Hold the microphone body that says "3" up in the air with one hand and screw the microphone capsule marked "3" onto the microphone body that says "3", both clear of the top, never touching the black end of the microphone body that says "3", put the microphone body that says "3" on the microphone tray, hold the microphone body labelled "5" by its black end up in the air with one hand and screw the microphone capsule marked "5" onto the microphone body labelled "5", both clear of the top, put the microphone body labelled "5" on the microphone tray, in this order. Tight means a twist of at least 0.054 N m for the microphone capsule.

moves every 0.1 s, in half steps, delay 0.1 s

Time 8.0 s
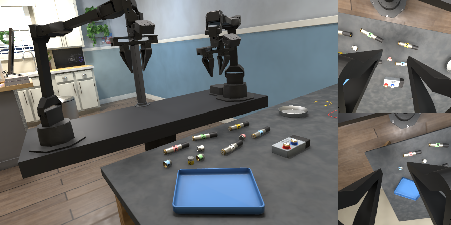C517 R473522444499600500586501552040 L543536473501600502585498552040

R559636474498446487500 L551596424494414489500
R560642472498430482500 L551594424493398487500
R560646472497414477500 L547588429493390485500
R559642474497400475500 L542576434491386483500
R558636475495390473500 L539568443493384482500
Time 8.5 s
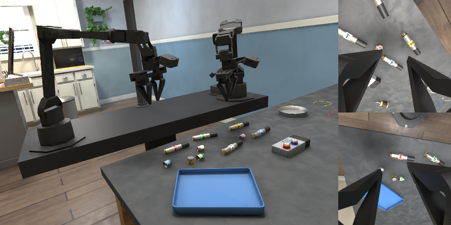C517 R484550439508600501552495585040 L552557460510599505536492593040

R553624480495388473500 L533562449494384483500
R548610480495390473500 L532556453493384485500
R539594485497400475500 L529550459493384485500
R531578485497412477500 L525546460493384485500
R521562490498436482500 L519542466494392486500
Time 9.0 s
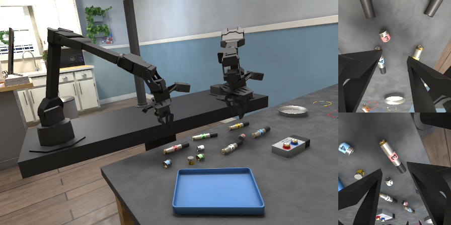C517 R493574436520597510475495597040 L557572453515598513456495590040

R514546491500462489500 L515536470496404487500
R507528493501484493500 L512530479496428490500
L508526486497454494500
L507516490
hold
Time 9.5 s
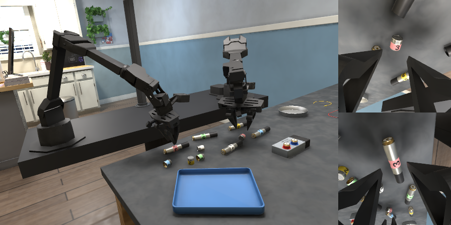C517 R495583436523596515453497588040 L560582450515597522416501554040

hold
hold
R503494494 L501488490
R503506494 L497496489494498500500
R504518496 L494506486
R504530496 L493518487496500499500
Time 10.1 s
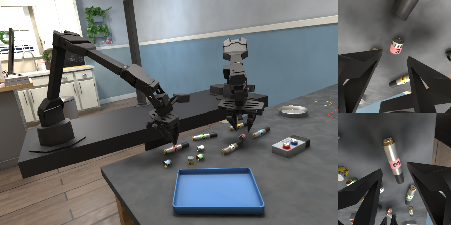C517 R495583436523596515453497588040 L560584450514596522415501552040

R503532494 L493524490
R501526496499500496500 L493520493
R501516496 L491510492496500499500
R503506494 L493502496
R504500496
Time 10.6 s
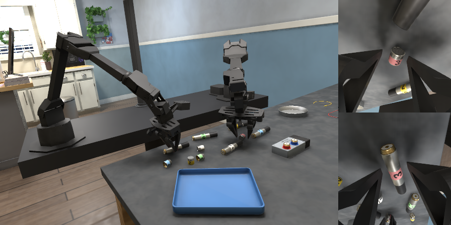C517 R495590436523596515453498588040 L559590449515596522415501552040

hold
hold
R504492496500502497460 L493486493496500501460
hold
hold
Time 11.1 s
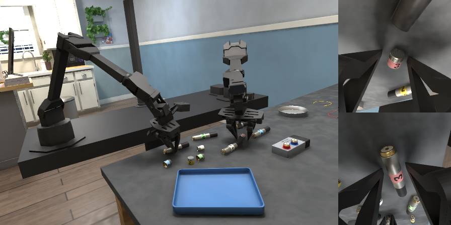C517 R495591436523596515453498588020 L559591449515596523415501552036

hold
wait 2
R511462497494496494500 L497450489493502504500
R520432500484488490500 L498414484493506513500
R527404504462470491500 L494378492502520533500
R541378509439452488500 L489344497506534556500
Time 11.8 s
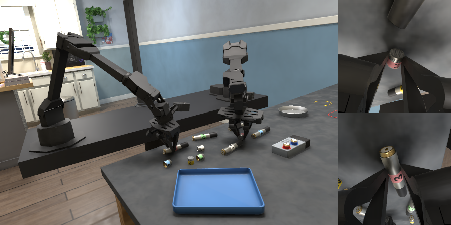C517 R494590435522597512451500587019 L559590450514596525416498554019

R553372518421436490500 L486334509509546576500
R560378522412428490500 L482340519507552588500
R564396523408424491500 L476348527500552595500
R568412522407422493500 L471354533493550599500
R571422525408422494500 L467356537482546602500
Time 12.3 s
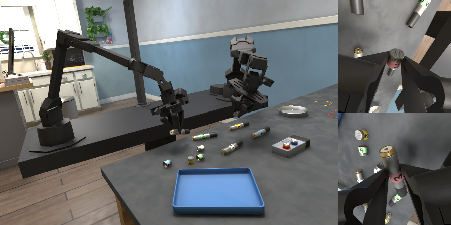C517 R501576438524593473419535548019 L555568454475589538451455574019

R577428530408422494500 L467362543473542602500
R588434538408422494500 L465370541462536602500
R600438547407422493500 L467378540453530602500
R612442557407420493500 L469392534445524600500
R622442566408420491500 L475408529440516596500
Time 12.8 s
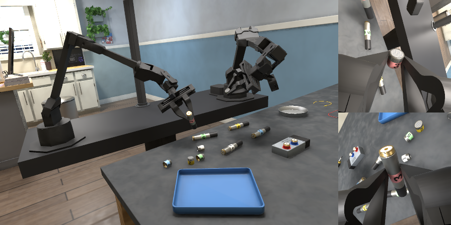C517 R514567444547566441412541476019 L549549463432562539510455589019

R633444576412424493500 L479428521440508584500
R640446583419430494500 L485450516446500570500
R633446585433444494500 L490478507461496549500
R617448578452458492500 L494500503479496527500
R590450562469472492500 L497500500
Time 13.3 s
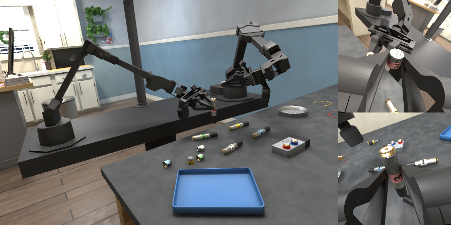C517 R538562457575534443436512424019 L545544466410532529529494596019

R566454544483482492500 L501496499496498507500
hold
R524462515
hold
R511466508498498493500
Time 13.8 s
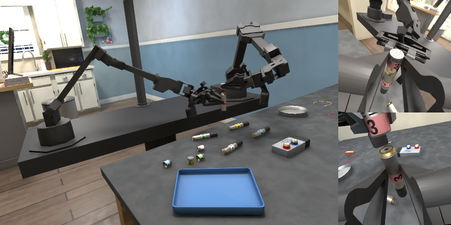C517 R547561463580528447444504417019 L545545467409530528528496596019

hold
hold
L503492500
L504496501499500504500
L504502501
L503506500
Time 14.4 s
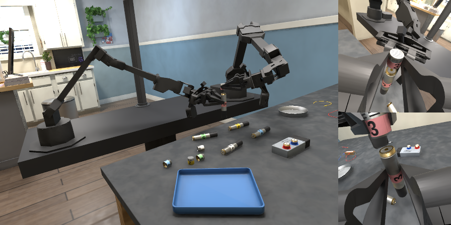C517 R547561463580528447444504417019 L545546467409529528528496596019

L504506499
L504502499
L504498499497498500500
hold
hold
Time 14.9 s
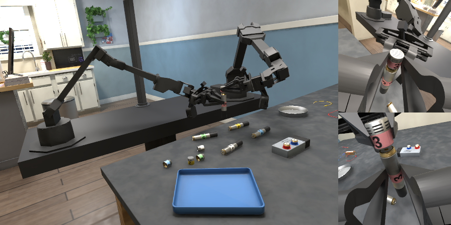C517 R547561463580528447444504417019 L545548467409529529529496596019

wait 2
L506486494496498501500
L504486493493500502500
L504488493
L506490494494500500500
L504492496496498501500
L504496496
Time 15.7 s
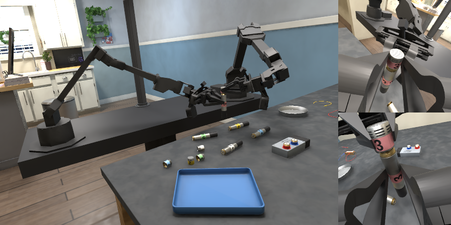C517 R547561463580528447444504417019 L545549467409529529529496596019

L504498496
L503500497
L504498499
L503498497
L503496497499500501500
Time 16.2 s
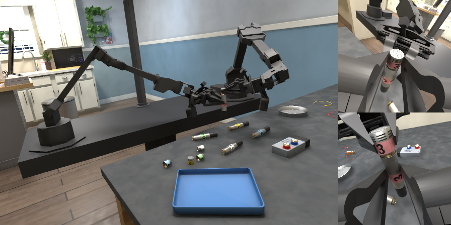C517 R547561463580528447444504417019 L545550467409529528528496596019

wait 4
L500480497494500500500
hold
hold
hold
L500480497494500500523
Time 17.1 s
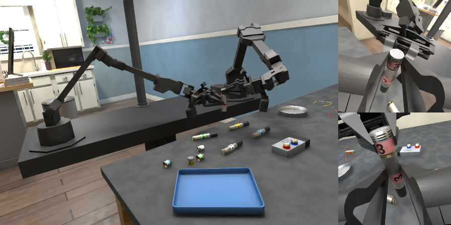C517 R547561463580528447444504417019 L545551467408528529529496596019

hold
hold
hold
L499476496493500496500
L499470496489500486500
L498464493481500468500
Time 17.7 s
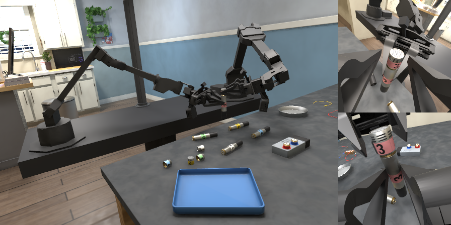C517 R547561463580528447444504417019 L545551467409529529529496596042

L500458492471500444500
L500454492466496423500
L500458492472490406500
L500460492479478398500
L500462492485464398500
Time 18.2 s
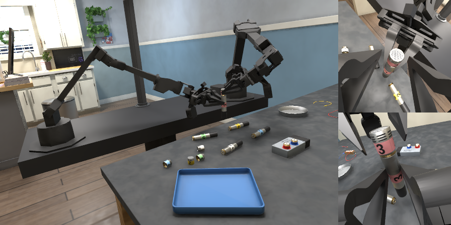C517 R547561463580528447444504417019 L546551467430568522523492597042

L500462492487450401500
L501460490487436407500
L501460490488422418500
L501458493489404434500
L501458493490392453500
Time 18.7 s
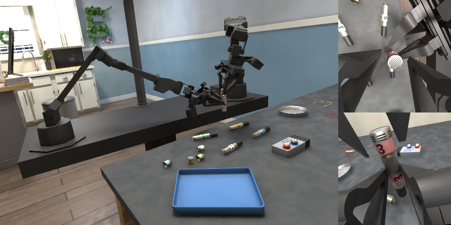C517 R547561463580528447444504417019 L546551467478597507481489598042

L501458493490390473500
L500460492490402487500
L498462493490426499500
L497462494490452502500
L496464496492474503500
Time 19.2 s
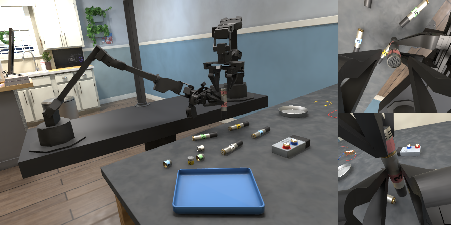C517 R547561463580528447444504417019 L547550467499600500421500561042

hold
hold
L494464494490500502460
L494464494489500503460
L494464494489500503472
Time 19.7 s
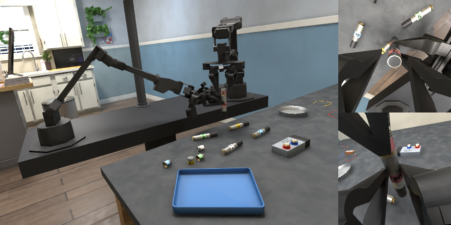C517 R547561463580528447444504417019 L547550467500600500414500551028

hold
L494468494492516503500
L496472499492558503500
L494476500493602502500
L494478500492628500500
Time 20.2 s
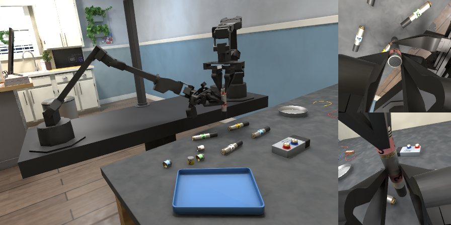C517 R547561463580528447444504417019 L547550466500600500424500565019

L494478500492636500500
L496478501494636500500
L496478501494636500500
L494478503494636500500
L494478500494636500500
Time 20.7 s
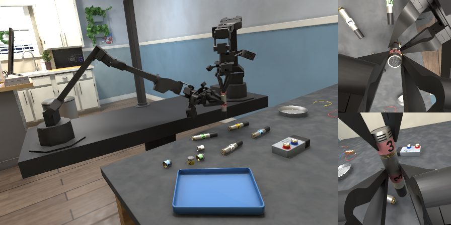C517 R547561463580528447444504417019 L547550466500600499510501599019

L494478500494636500500
L494478500494636500500
L494478500494636500500
L496476501494636500500
L496476501494636500500
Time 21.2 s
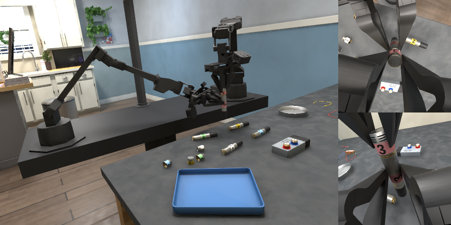C517 R547561464580528447444504417019 L547550466500600499588501547019

L496476501493636499500
L497476500493636499500
L497476500493636499500
L497476500493636499500
L497476500493636499500
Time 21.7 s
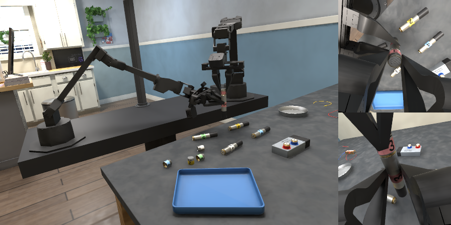C517 R547561464580528447444504417019 L547550466500600499588500453019

L499476499493636499500
L499476499493636499500
L500476500493636499500
L500476500493636499500
L500476500493636499500
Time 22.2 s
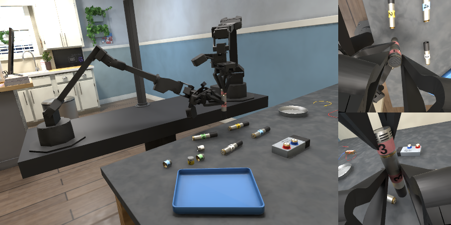C517 R547561464580528447444504417019 L547550467500600499511499401019

L500476500493636499500
L500476500493636499500
L500476500493636499500
L499476499493636499500
L499476499494634500500
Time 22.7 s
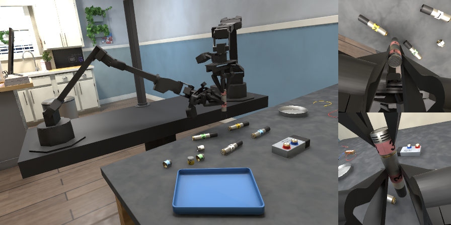C517 R547561463580528447444504417019 L547550467500600499423499436019

L499476499494636500500
L499476499494620500512
L497476500493580502500
hold
hold
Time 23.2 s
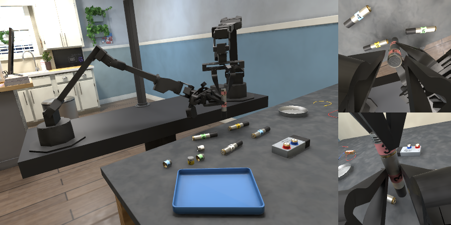C517 R547561463580528447444504417019 L547550467500600499401500511031

L497474500494488503500
L497474500494444503500
L497474500496400504500
L497474497494372506500
L497474497494362506500
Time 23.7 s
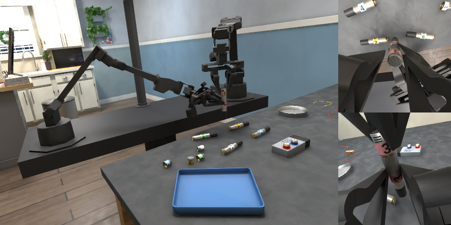C517 R547561463580528447444504417019 L547550467500600500402500478031

L497474497494360506500
L497474497494360506500
L497474497494360506500
L497474497494358506500
L497474497494358506500
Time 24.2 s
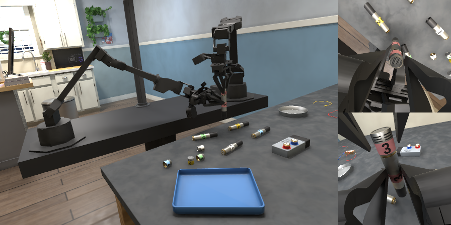C517 R547561463580528447444504417019 L547550467500600500466500406031

L497474497494358506500
L497474497494358506500
L497474497494358506500
L497474497494360506500
L497474497494360506500
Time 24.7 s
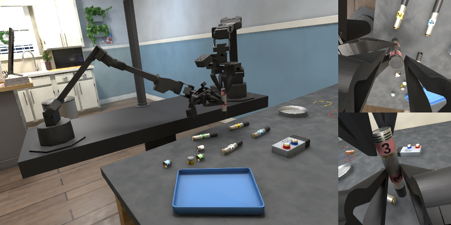C517 R547561463580528447444504417019 L547550467500600500563500422031

L497474497494360506500
L497474497494360506500
L497474497494358506500
L497474497494358506500
L497474497494358506500
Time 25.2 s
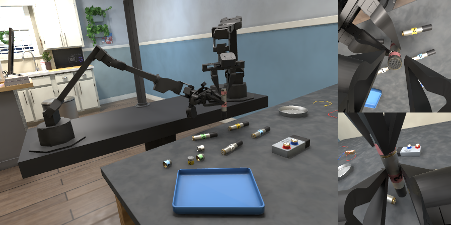C517 R547561463580528447444504417019 L547550467500600500599500512031

L497474497494360506500
L497474497494360506500
L497474497494360506500
L497474497494358506500
L499474499494358506500
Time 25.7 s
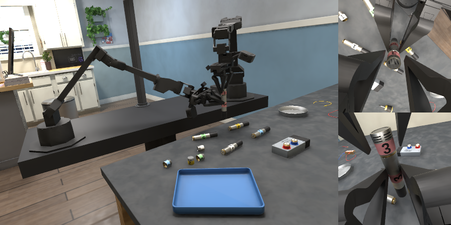C517 R547561463580528447444504417019 L547550467500600500542501591031

L499474499494358506500
L499474499496376504500
L499474499494418503500
L499474499494460503500
hold
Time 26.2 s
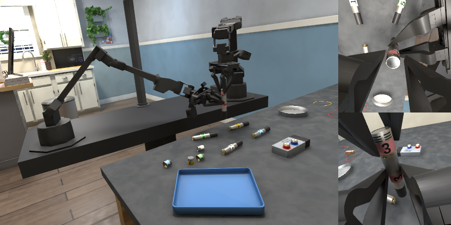C517 R547561463580528447444504417019 L547550467500600500460500592031

hold
L501478493
L504482490496500501469
L506484489
hold
hold
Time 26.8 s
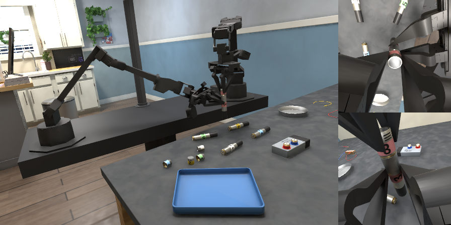C517 R548561464580528447444504417019 L547550467500600500458500591019

L504484490496508501500
L504484490496546501500
L504484490494588500500
L504484490494620500500
L504484490494634500500
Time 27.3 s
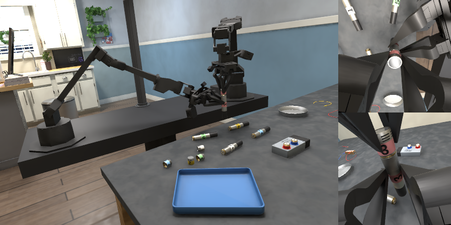C517 R548561463580528447444504417019 L547550467500600500487500599019

L504484490494638500500
L504484490494640500500
L504484490494640500500
L504484490494638500500
L504484490494638500500
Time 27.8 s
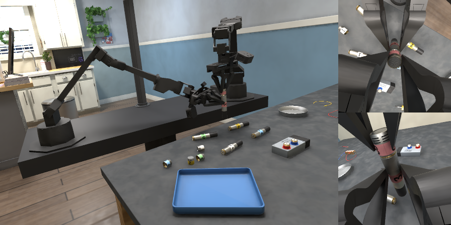C517 R548561463580528447444504417019 L547550467500600500577500564018

L504484490494638500500
L504484490494640500500
L503484491494640500500
L503484491494640500500
L503484491494640500500
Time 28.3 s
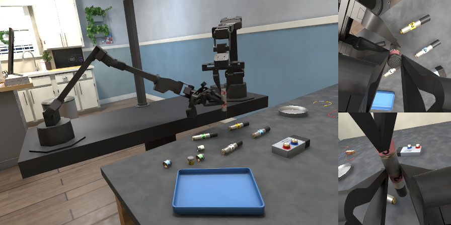C517 R548561463580528447444504417019 L547550467500600500595500469018

L503484491494640500500
L503484491494638500500
L503484491494638500500
L501484490494638500500
L503484491494640500500
